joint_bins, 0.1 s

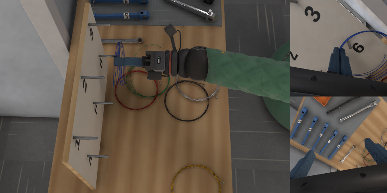R joints 6 113 6 114 115 -91 24, 565 -571 275, 0 0 -100, 0 100 0, 110. L joints 106 -3 -118 84 -18 -38 -110, 872 -414 176, 66 -75 0, -30 -26 -92, 1. Torso joints 503. Camera 1129 -10 996, -26 -32 -91, -69 72 -5

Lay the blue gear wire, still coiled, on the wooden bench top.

128 128 128 128 128 128 128 255 130 129 126 132 128 125 130 0 129
